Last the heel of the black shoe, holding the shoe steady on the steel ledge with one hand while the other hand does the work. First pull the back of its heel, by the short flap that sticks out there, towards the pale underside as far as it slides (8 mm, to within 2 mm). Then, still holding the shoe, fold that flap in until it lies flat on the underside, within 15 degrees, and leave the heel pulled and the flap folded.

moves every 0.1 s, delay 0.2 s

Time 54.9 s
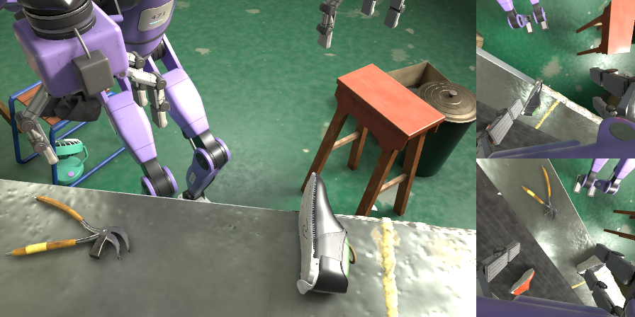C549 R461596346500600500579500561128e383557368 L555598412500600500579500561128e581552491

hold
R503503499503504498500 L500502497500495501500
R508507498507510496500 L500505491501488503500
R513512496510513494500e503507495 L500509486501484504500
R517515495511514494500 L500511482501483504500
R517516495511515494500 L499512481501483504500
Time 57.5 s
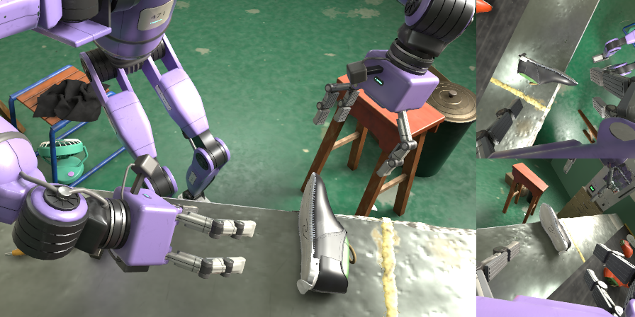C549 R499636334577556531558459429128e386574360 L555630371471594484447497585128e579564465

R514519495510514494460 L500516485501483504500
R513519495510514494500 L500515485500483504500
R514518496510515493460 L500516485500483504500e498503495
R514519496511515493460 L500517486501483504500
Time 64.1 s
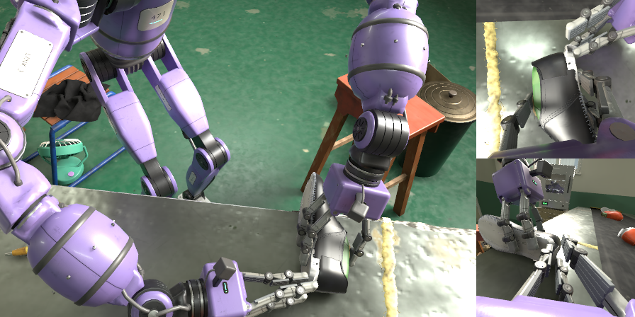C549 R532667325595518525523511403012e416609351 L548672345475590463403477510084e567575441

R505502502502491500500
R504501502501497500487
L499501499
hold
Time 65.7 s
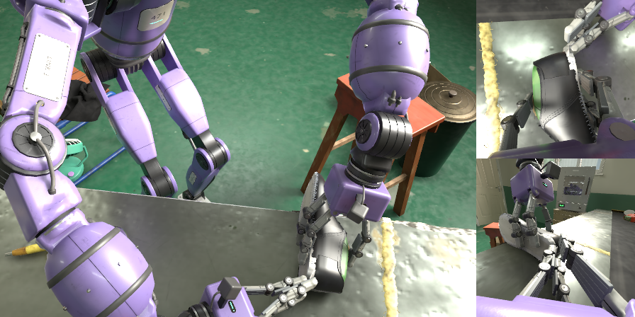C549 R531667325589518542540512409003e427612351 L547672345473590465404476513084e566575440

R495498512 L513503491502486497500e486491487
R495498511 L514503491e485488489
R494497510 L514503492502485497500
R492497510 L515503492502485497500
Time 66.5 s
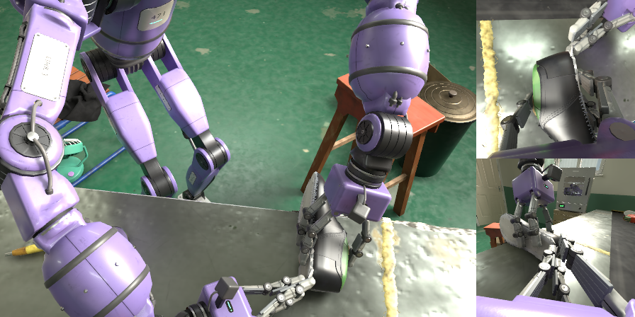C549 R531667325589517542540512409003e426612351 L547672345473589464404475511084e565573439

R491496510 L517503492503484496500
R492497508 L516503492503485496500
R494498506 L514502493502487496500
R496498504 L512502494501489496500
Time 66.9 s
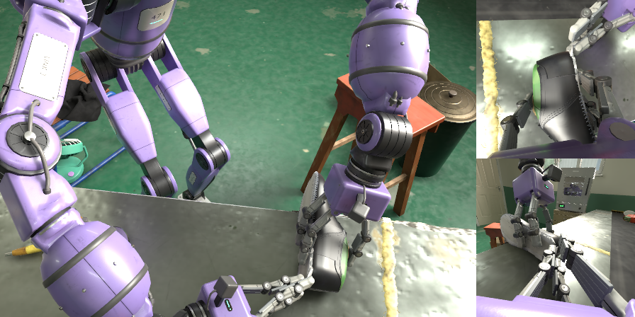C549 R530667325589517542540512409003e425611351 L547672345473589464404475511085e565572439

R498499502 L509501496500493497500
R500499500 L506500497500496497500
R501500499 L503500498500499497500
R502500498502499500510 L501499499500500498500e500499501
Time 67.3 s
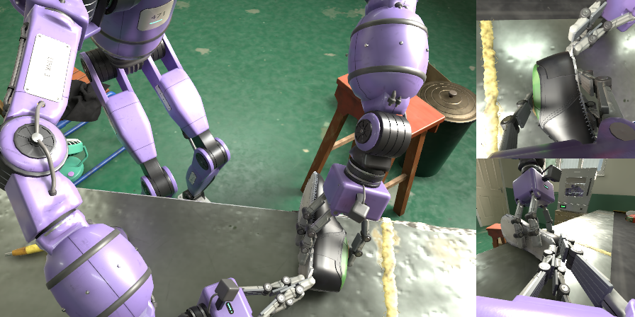C549 R531667325588516544542513410003e428613351 L547672345473589464404475510084e565572439

R502499499502500500507
hold
hold
R500499500
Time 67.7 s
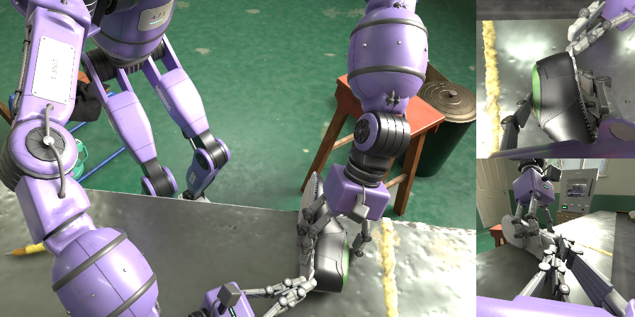C549 R531667324588515546544514411003e431615352 L547672345475590464403476509084e565572439

hold
R498500500499504501500
R496499500497511501500
R494498502497516501500e459481497
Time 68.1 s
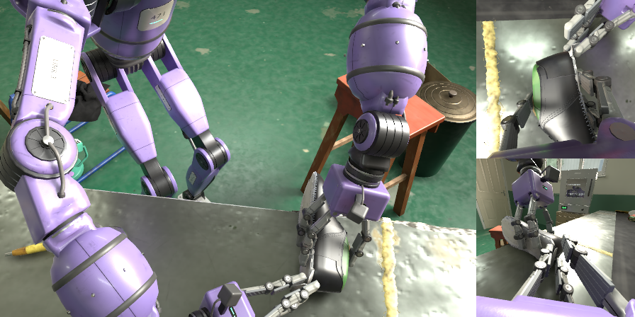C549 R531667324588515546544515411013e431614352 L547672345475590464403477510084e564572439

R494499503497518501500e459484500
R495499503496518501500
R496499503496518501500
R497499503496518501500
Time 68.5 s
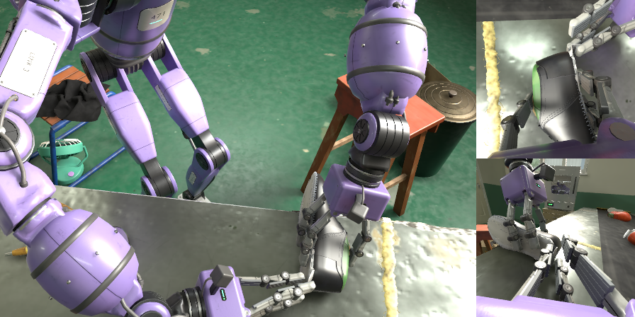C549 R530666325595518525523512403013e415608351 L548672345475590464403477510084e565572439

R498500504496518501500
R498500503497513501500
hold
R500500500500501500500
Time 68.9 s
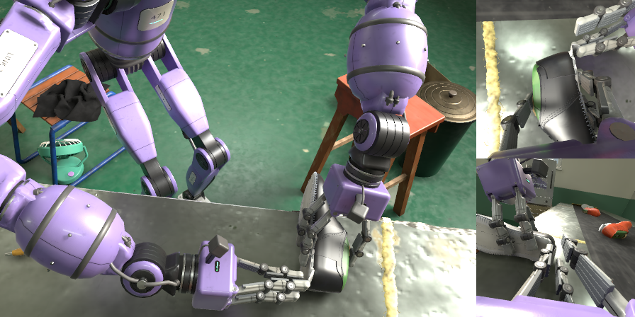C549 R529666326598520496495506400013e399611354 L548672345475590464403477510084e565572439

hold
hold
hold
hold
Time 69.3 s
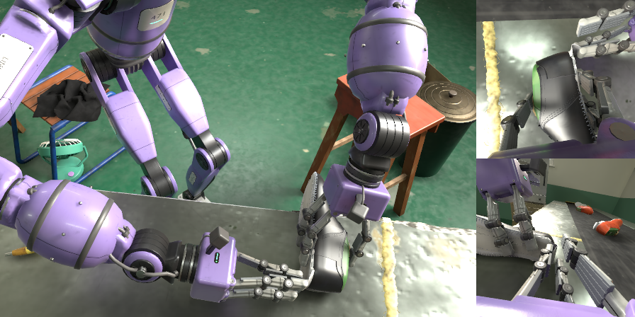C549 R528666327597521492490505401013e397614355 L548672345475590464403477510084e564572439

hold
hold
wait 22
R501500499500501500500
R502501499500501501487
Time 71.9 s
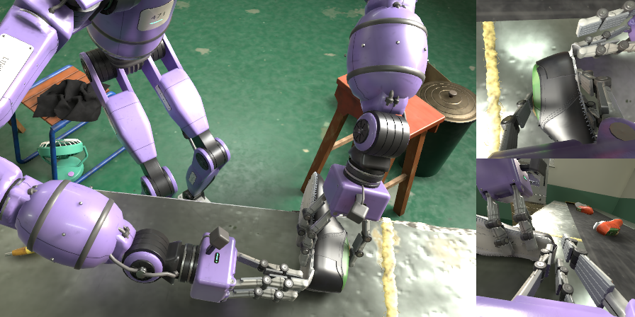C549 R528666327597521492491505401013e397614355 L548672345475590464403477510084e564572439

R502501500500501501500
hold
hold
hold
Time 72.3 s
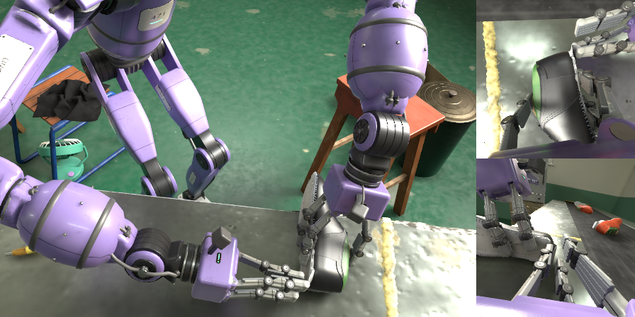C549 R529666327597522490489505401013e397615356 L548672345475590464403477510084e564572439

hold
R500500501501500500500 L500499499
R501499504 L499499497499500500500
R501499507 L498500495
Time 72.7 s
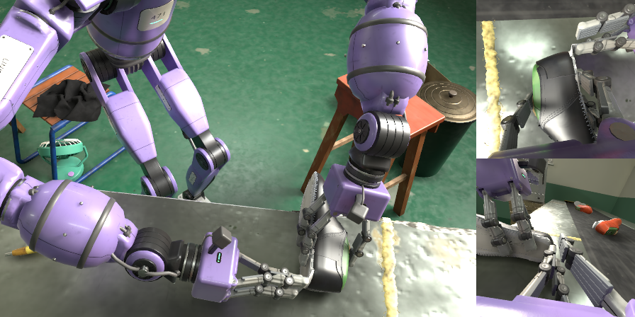C549 R529667327597522490489504401001e397616356 L548672345475590464403477510084e564572439

R502499510e497508503 L497500493498500500500
R504499513e497509503 L496499491499500500500
R505500515 L495499489499500500500
R507500517 L493499488498499500500
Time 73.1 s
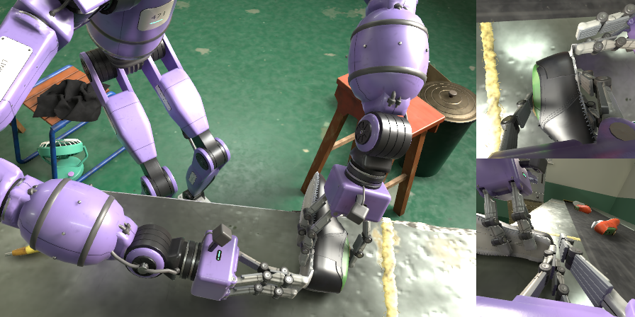C549 R528666327597523488487502401001e395618357 L548672345474590465403477513084e565573439

R508500518 L492499487498499500500
R509500518 L490498487498500500500
R510500517e506502499 L489498487498500501500
R511500516 L488498489497500501500
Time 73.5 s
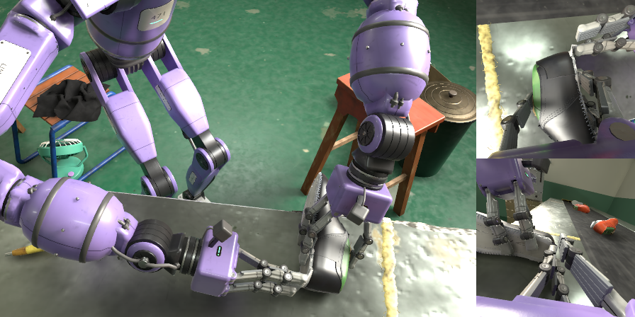C549 R528667328596523486486501401001e393622358 L548672344473590466404477516084e565575439

R512500516 L487498489
R513500515 L486497489497501501500
R513500515 L486497490
R513500515 L485497490497502501500
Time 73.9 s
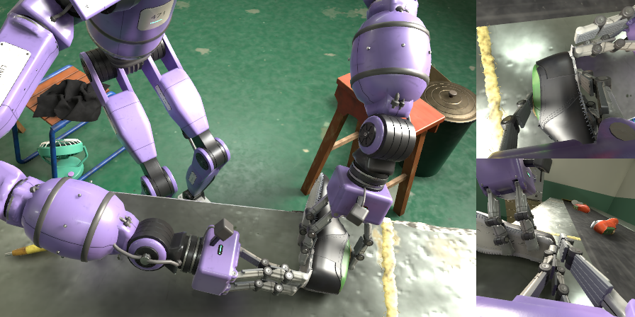C549 R529667328596523486485501401001e393624359 L548672344473590466404478518084e565575438

R513500515
R513500514 L486497490
R511500511 L488498492498500501500
R509500508 L491498495498498501500
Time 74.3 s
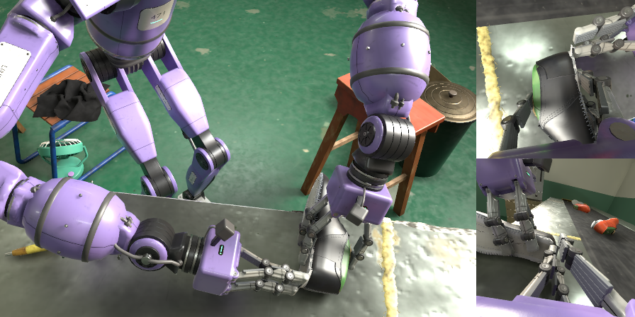C549 R529667328596524486485501401001e393624359 L548672344473590466404478518084e565575439

R507500505 L494498497498497501500
R506500503 L497499498499496501500
R504499501 L499499500499496501500
R503499500 L501499500500497501500
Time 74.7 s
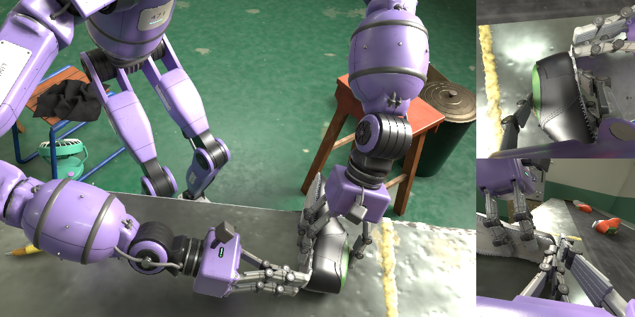C549 R529667328597523488488502401001e395621358 L547672344474590465403478514084e565573439

L501499500
hold
R500499501 L500500500499499500500
hold
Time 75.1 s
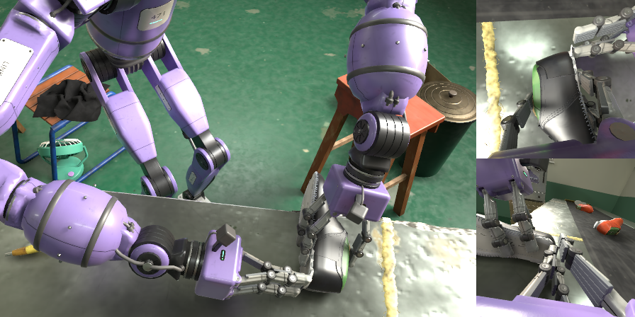C549 R530667328597523490489503401001e396619357 L548672345475590464403478511084e565572439

hold
hold
hold
hold
hold
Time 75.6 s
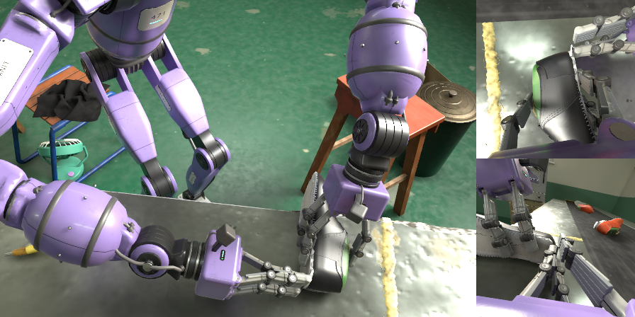C549 R530667328597523490489503401001e396619357 L548672345476590464403478511084e565572439

hold
hold
R500499500502500499512 L500499500500499501530
hold
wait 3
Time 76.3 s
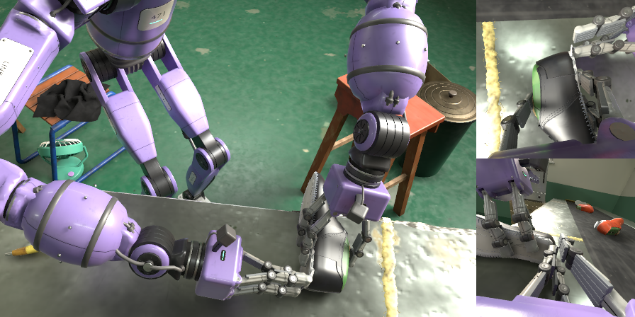C549 R530666328597523491489504401007e396619356 L548672345475590464403478510084e565572439

L500501501500500500500
hold
hold
R499501500 L500499500
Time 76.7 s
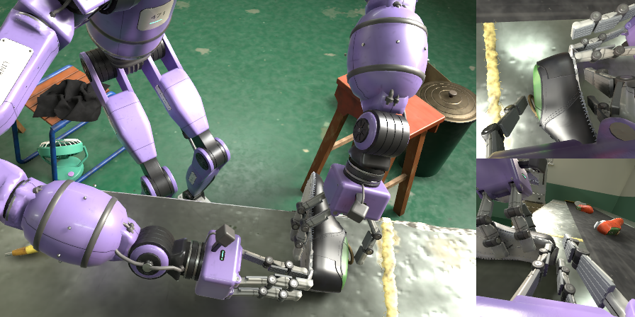C549 R530666328597522491489505401018e396619357 L548672345475590463403477510114e565572439

R494499501 L501494502
R487496502 L503488505
R480492503 L505481508
R475490505 L507474510
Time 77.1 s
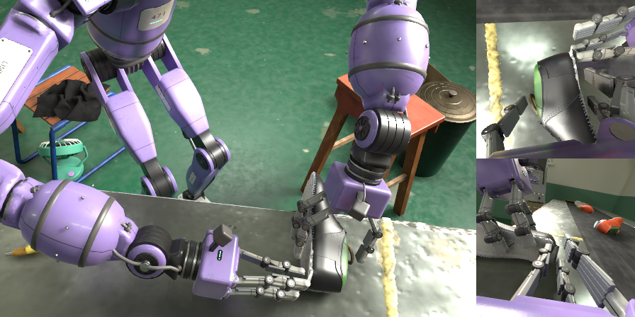C549 R528666328597522491489505401018e395619357 L548670345475590463403477510114e565571440

R472486505 L507470511e503477515
R471482505 L507468511
R472478505 L507467511
R475478505 L507468509
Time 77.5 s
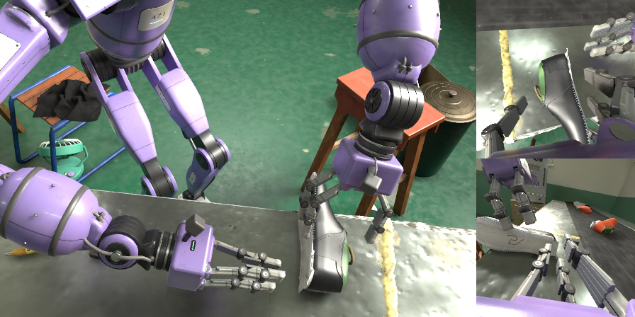C549 R517661330597523490489505401018e385613359 L551659350475590463403478510114e567564446

R482481504 L505474507
R488486502 L503483505
R494494501 L501492502
L501498500
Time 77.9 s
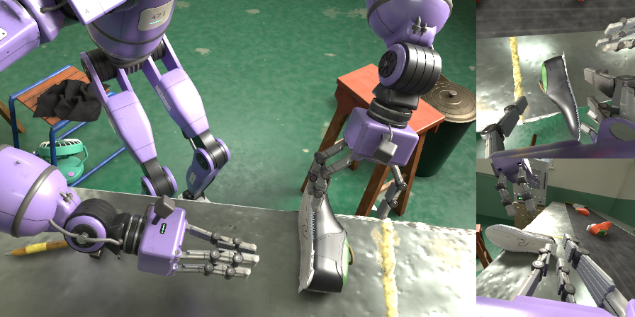C549 R507652332597523490489505401018e376603363 L553646354475590463403478510114e569556453

hold
hold
hold
hold
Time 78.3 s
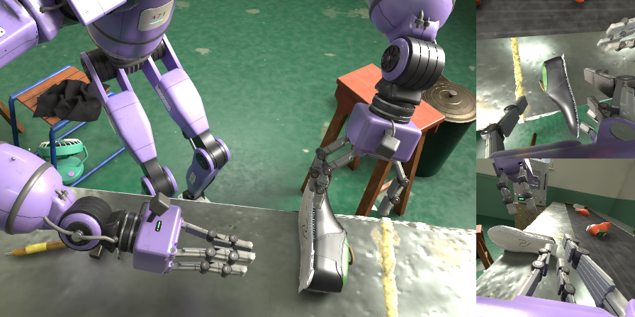C549 R506651332597522491489505401018e375601364 L554645354475590463403477510114e569555454

hold
hold
hold
hold
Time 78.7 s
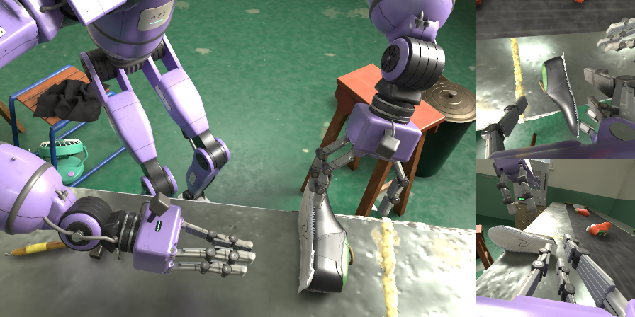C549 R506651332597522491489505401018e375601364 L554645354475590463403477510114e569555454

hold
hold
hold
hold
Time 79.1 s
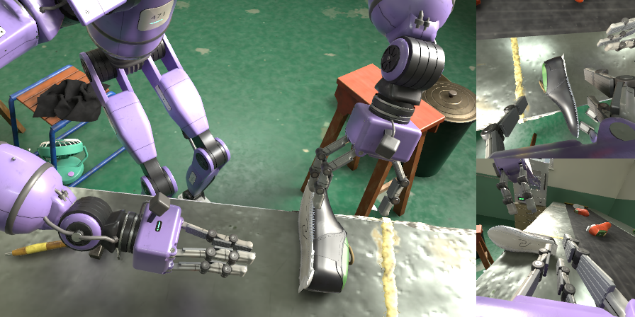C549 R506651332597522491489505401018e375601364 L554645354475590463403477510114e569555454

done
